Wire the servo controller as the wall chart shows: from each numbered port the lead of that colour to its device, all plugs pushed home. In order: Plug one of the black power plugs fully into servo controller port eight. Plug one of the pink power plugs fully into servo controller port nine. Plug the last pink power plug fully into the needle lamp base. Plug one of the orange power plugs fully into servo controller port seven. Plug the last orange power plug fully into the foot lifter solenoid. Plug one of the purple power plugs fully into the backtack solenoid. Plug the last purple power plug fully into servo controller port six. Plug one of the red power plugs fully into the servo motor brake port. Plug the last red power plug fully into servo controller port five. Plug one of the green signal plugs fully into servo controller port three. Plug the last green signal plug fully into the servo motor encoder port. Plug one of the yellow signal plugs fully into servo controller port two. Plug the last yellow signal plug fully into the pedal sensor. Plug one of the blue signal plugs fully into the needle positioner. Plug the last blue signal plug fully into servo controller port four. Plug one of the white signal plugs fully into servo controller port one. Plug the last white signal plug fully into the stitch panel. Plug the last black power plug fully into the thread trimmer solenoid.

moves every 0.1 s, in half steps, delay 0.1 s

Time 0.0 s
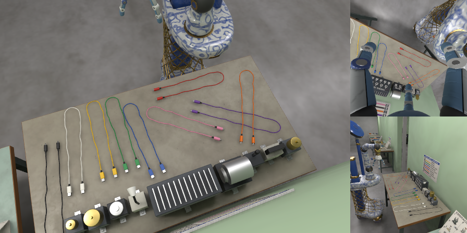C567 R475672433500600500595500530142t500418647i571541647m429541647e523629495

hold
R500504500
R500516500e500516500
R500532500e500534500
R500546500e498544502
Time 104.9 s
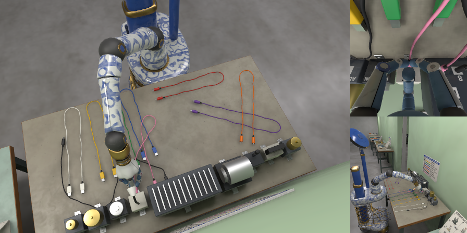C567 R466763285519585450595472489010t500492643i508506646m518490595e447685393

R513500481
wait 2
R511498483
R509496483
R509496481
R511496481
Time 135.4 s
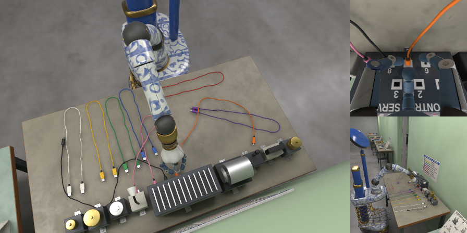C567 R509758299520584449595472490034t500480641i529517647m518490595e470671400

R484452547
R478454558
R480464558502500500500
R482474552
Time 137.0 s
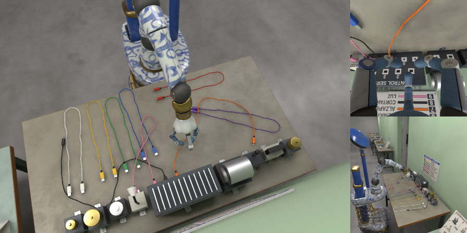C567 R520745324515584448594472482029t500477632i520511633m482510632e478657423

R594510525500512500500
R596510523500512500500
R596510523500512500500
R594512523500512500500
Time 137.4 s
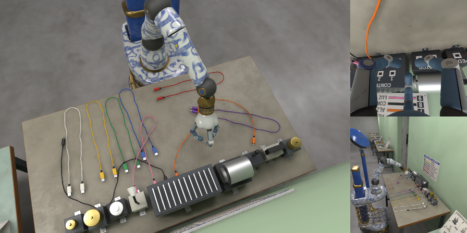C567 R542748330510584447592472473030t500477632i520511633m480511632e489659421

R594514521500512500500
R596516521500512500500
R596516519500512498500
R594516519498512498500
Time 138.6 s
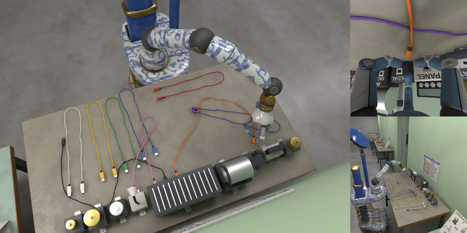C567 R597762340495584447583473451030t500477632i520511633m480511632e530686409

R504504498498500498500
hold
hold
Rm511494503
Rm515492497
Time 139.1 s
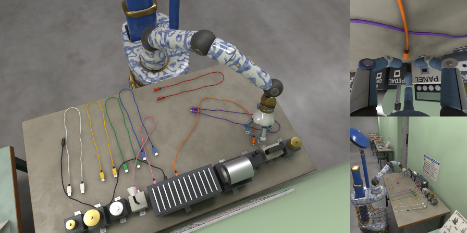C567 R599764339496584446582472450030t500477632i520511633m480511632e532688408

Rm519489485
Rm518490483
Rm516491481
Rm513493481
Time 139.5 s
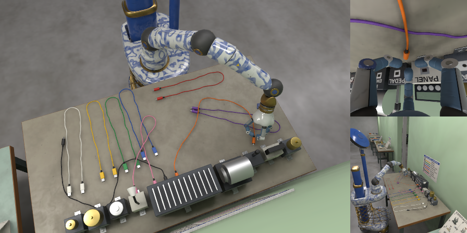C567 R599764339496584446582472450017t500477632i520511633m497502625e532688408

Rm511493482
Rm509494484
hold
hold
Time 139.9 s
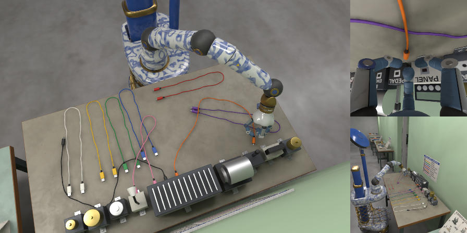C567 R599764339496584446582472450026t500477632i520511633m514492601e532688408

hold
R494506496500506500500
R489514491500510500500
R491522491500508500500
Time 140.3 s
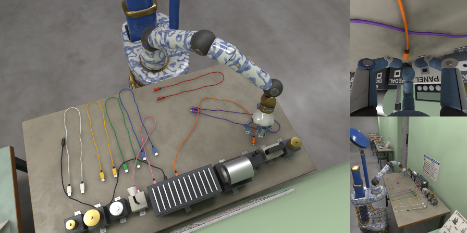C567 R598764339495584446582472449028t500477632i520511633m517490595e532689408

R493526492500506500500
R496524496
R498520500
R500512500
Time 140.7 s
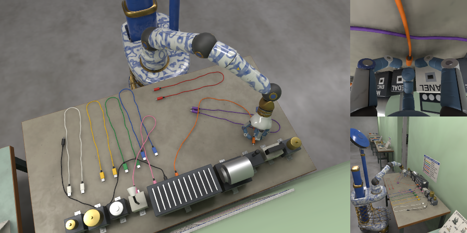C567 R597769337492584446579472445028t500477632i520511633m517490595e533691407

R500504500
hold
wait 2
Rt500501505i490494503
Rt500516507i489494503
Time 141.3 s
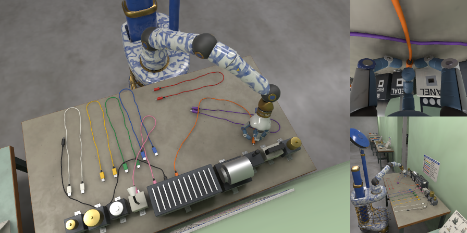C567 R597771337492584446579472445028t500477632i520511632m517490595e533692407

hold
Ri495497500
Rt500504501i495494498
Rt500502500i494492496
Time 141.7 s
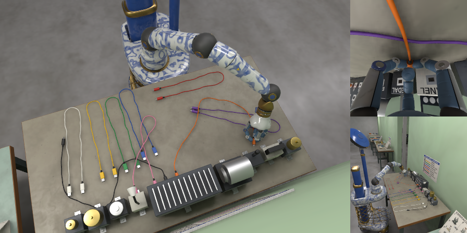C567 R597770338492584446579473445016t500489640i513511638m517490595e533691407

hold
hold
hold
Rt500515498i487489496
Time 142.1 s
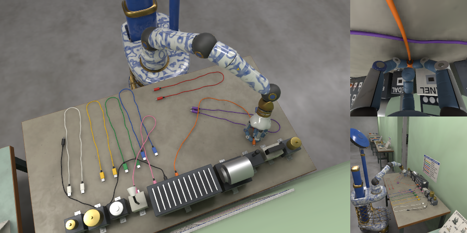C567 R597770338492584446579473445015t500489640i512510638m517490595e533691407

Rt500516498i486489495
Ri486487494
Rt500511496i487483491
Ri487481490
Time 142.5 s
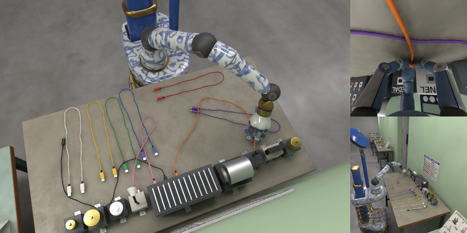C567 R597770338492584446579472445013t500495644i510515642m517490595e533691407

hold
hold
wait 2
R502500500
R502488506
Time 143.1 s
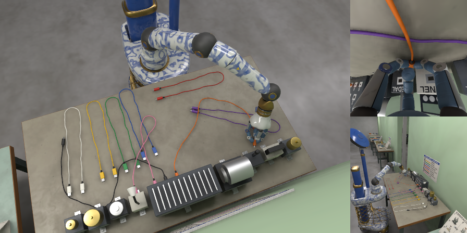C567 R597770338492584446579472445013t500494644i510515642m517490595e533691407

R504474522
R505458534
R500440526500498500500
R495424510500496500500
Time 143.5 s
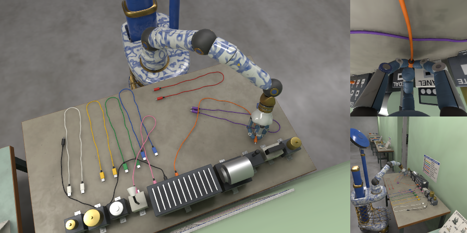C567 R598764342493584446579472446013t500493645i510513642m517490595e532688410

R486408503500492500500
R482400503500486500500
R474396506500480502500
R469398508500476502500
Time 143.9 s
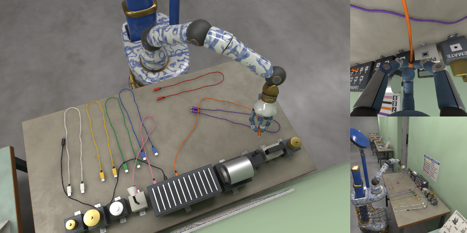C567 R596749343495584446582472450013t500493645i510513642m517490595e526679413

R465400509500474500500
R461402509500472500500
R456406507500474502500
R454406503502476502500
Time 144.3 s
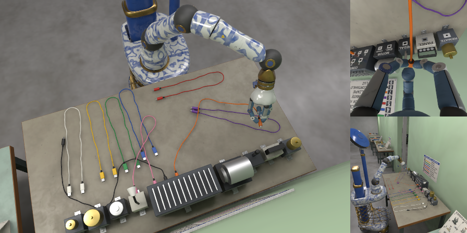C567 R589724345507584446590472468013t500493645i510513642m517490595e513667418

R450408498502480500500
R445412492500484500500
R437420485
R428432473500504500500
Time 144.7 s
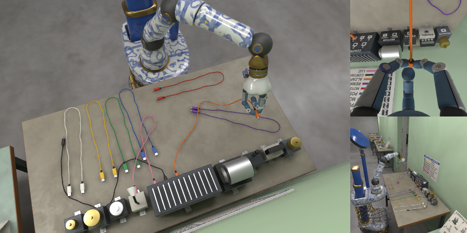C567 R578705345515584447594472483013t500493646i510513642m517490595e501661423

R419458458502516500500
R416484446502526500500
R415510442500532502500
R419530442500536502500
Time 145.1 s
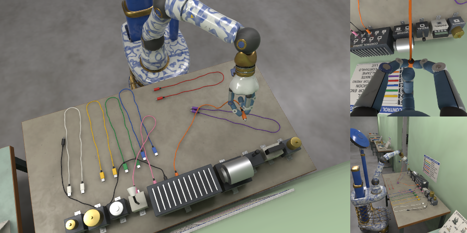C567 R561695337511584447592472474013t500493646i510513642m517490595e496659424

R421544442500536500500e490506477
R426552443500534500500e490508477
R426558449498532500500e494508478
R428562453498530502500e494510478
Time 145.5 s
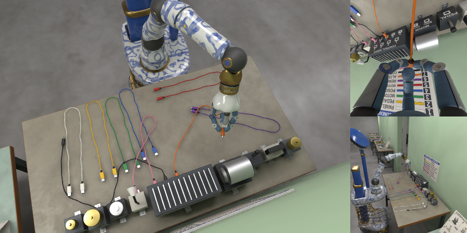C567 R544703324497584446583472451013t500493646i510513642m517490595e494660420

R428564453500528500500
R428564455500524500500
R427564459500522500500
R425562462500520500500
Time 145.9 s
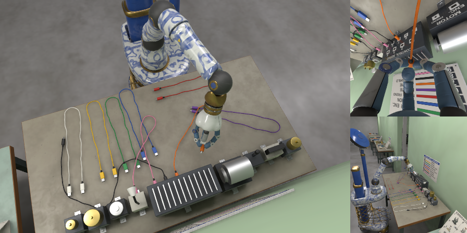C567 R530715315487584448572472437013t500493646i510513642m517490595e492662415

R423558462500516500500
R417556462500512502500
R415548462500508500500
R417542466500506500500
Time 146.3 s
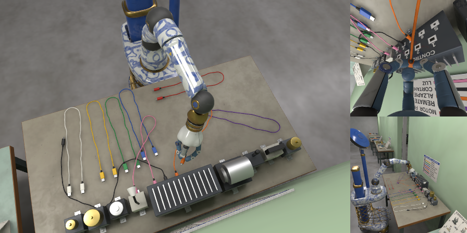C567 R511730306479584450562473427013t500493646i510513642m517490595e490665410

R438528477
R463514487
R484504495
hold
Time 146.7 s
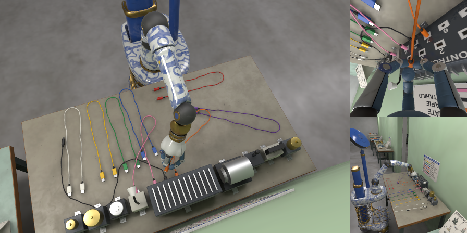C567 R499736301478584451560473425013t500493646i510513642m517490595e486666407

hold
hold
B500498500
B500491500
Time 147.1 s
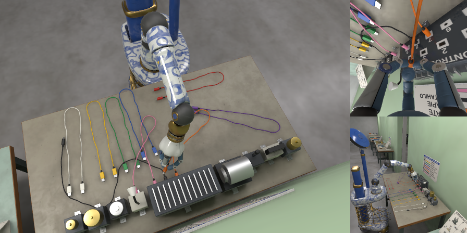C567 R497737300477584451560473425013t500493646i510513642m517490595e486666406

B500480500
B500469500
B500460500
B500453500
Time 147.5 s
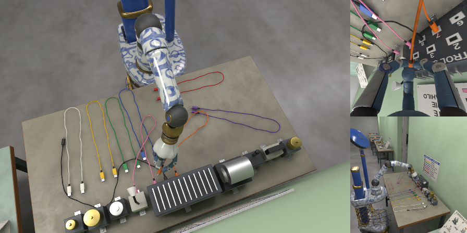C567 R490737298477584451560473425013t500493646i510513642m517490595e478666404

B499448499
B499445499
B500443500
B500444500
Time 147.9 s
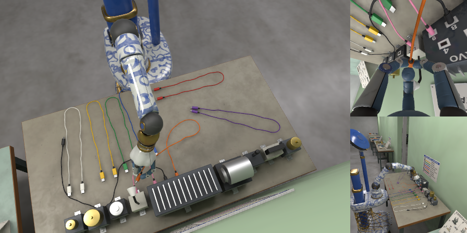C567 R472737292477584451560473425013t500493646i510513642m517490595e458666397

B500448500
B500454500
B500461500
B499471499
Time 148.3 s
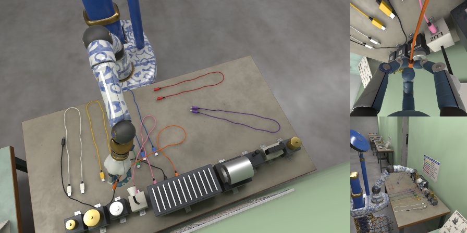C567 R449737283477584451560473425013t500493646i510513642m517490595e437666390

B499481500
hold
hold
hold
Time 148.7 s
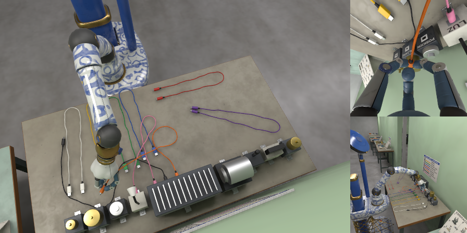C567 R440737281478584451560473425013t500493646i510513642m517490595e429666387

hold
hold
hold
R488502497500492500500
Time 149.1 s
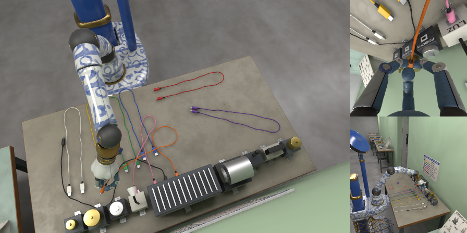C567 R440737281477584451560473425013t500493646i510513642m517490595e429666387

R475504492500482500500
R465506493500472500500
R463508493500466500500
R464510497500464500500
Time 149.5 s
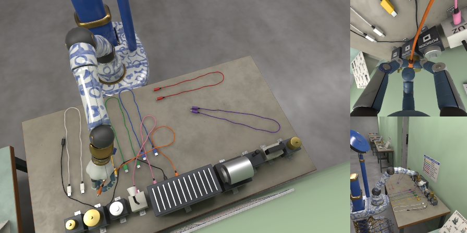C567 R436738279483584449569473433013t500493646i510513642m517490595e425665388

R464510499500464500500
R466510503500464500500
R468510504500464500500
R470512506500464500500
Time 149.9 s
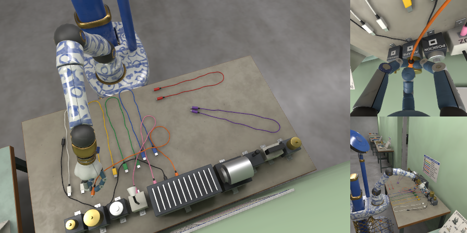C567 R429740279497584446584473453013t500493646i510513642m517490595e416664390

R473512508500464500500
R473512510502464500500
R477510510502466500500
R483506507500476498500
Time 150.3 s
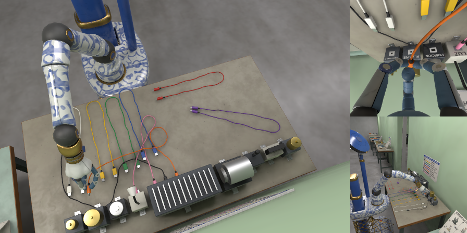C567 R424742280509584447593473474013t500493646i510513642m517490595e405665391

R490504505500486498500
R496502502500492500500
hold
hold
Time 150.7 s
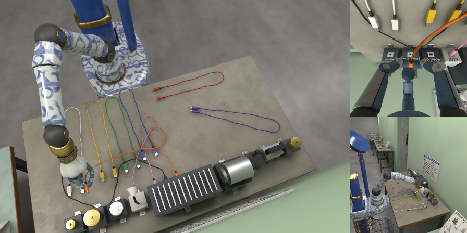C567 R421743282518584449596473489013t500493646i510513642m517490595e399667391

hold
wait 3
R498500500
hold
hold
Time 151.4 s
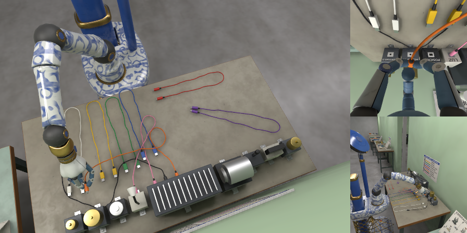C567 R421744282518584449596473489013t500493646i510513642m517490595e399667391

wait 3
R503522490498498498500
R507546481
R508564475498496498500
R510566473496496498500
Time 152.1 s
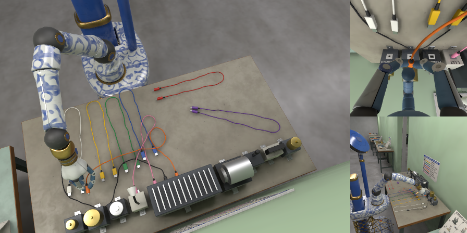C567 R422748280519584449596472490013t500493646i510513642m517490595e398669388

R510556471
R512542469498498498500
R510524473
R508510477
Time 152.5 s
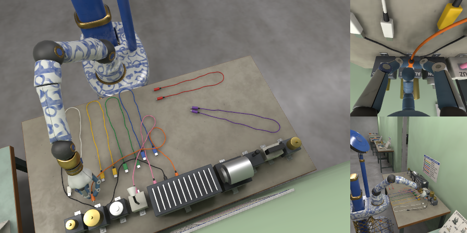C567 R424759274521583448595471493013t500493646i510513642m517490595e397676380

R507502485
R503500492
R500498496
hold
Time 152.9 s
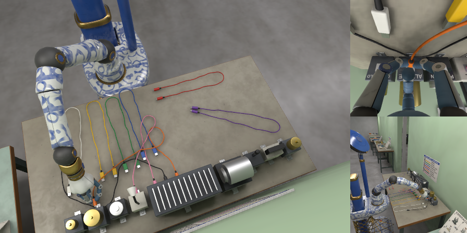C567 R425762270522582448595471493013t500493646i510513642m517490595e397678377

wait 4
R502498498
R504498494
R503500492
R504500494
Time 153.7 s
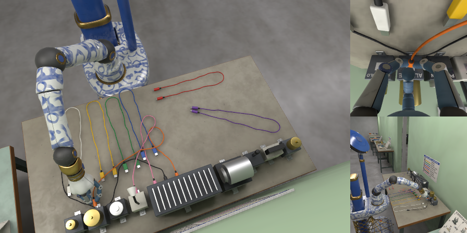C567 R426761269522582447595471493013t500493646i510513642m517490595e398679376

R504500494
R507500489
R511500487
R509500489
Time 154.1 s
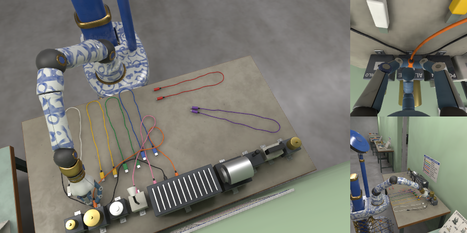C567 R426761268521582448595471493013t500492646i510512642m517490595e398680375

R507500491
hold
hold
Rt500495501i500498498
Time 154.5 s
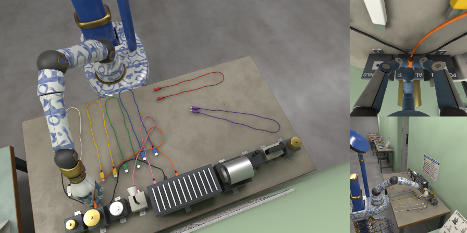C567 R427762267521583448595471493013t500492646i512511643m517490595e399680375

Rt500481501i515507500
Rt500481501i516506500
Rt500482500i519508502
Rt500506496i506502503
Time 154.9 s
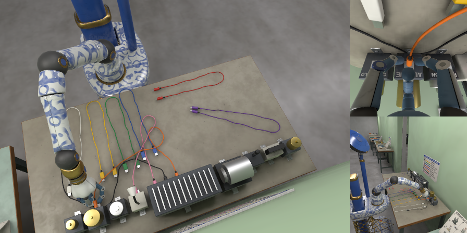C567 R428762267522582448595471493030t500477647i522514643m517490595e399680374

Rt500514495i499499503
Rt500515496i495497502
Rt500508498
Rt500504499
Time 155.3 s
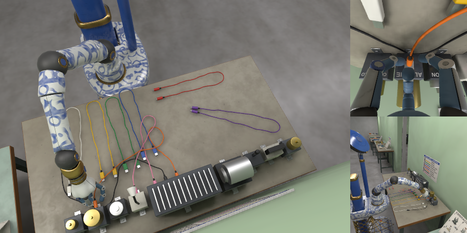C567 R428762267522582447595471493029t500485643i527516646m517490595e399680374

hold
hold
hold
R497500508502502500500
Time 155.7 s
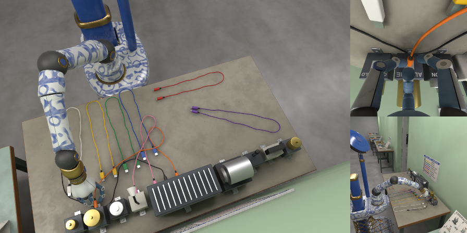C567 R428762267522582447595471493025t500488642i525515646m517490595e399680374

R493502517504504502500
R493502519504504502500
R495504516504502500500
hold
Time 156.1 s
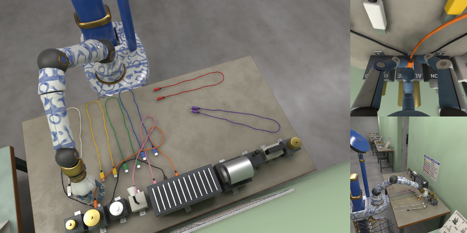C567 R427762269520583449595472491024t500488642i525515646m517490595e400679376

hold
hold
Rt500507500i492495500
R500500502i484490498
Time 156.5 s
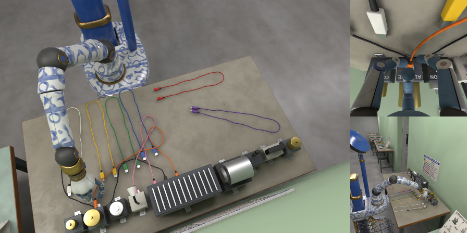C567 R426762270520584449595471490024t500488642i525515646m517490595e399678376

Rt500505501i483490497
Rt500505498i482490494
Rt500509492i481489491
Rt500507493i482490491
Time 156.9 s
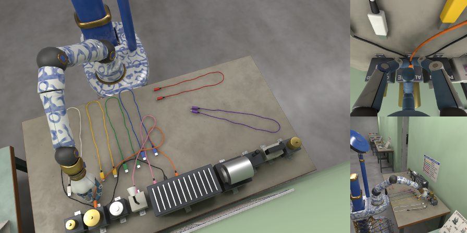C567 R426762271520584449595471490011t500493643i512507646m517490595e399678377

hold
Rt500509492
Rt500512490
Rt500515488
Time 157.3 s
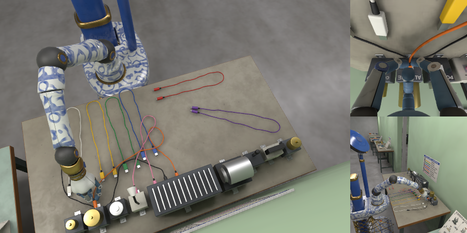C567 R426762271520584450595471490010t500493641i510507646m517490595e399678377

hold
hold
R500498494t500501503
R500496494t500504502
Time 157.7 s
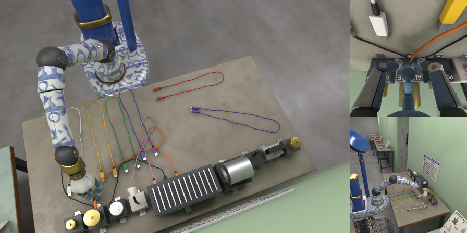C567 R426762271520584450595471490009t500495639i509509646m517490595e399678377

R501496492t500508499
R503498490t500513493
R507500487t500516489
R511500485t500515490
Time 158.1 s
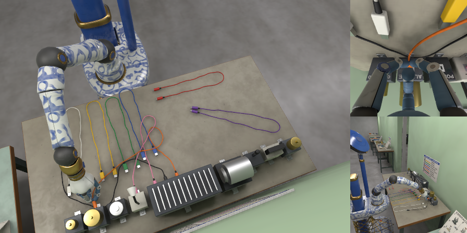C567 R425762271520584450595471490009t500493644i508506646m517490595e399678377

R513498481
R514498479
hold
R515500481
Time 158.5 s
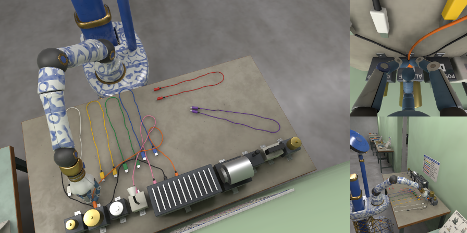C567 R426762270519585451595472489011t500492644i510504646m517490595e400679376

hold
hold
Rt500508494
Rt500510492
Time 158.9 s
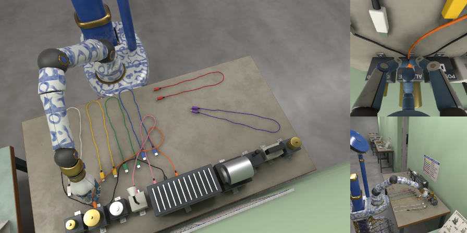C567 R426762270519585451595472489011t500491644i511504646m517490595e400679375

Rt500512491
Rt500517489
Rt500521487
R509498489t500525484
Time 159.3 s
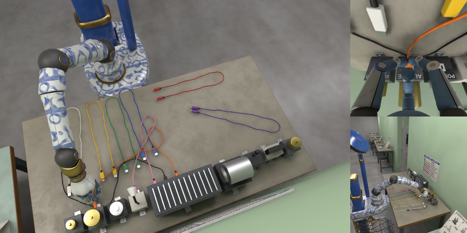C567 R426762270519585451595472489013t500489644i512502646m517490595e400679375

R510496493
R510494493
R511492491
R511494487
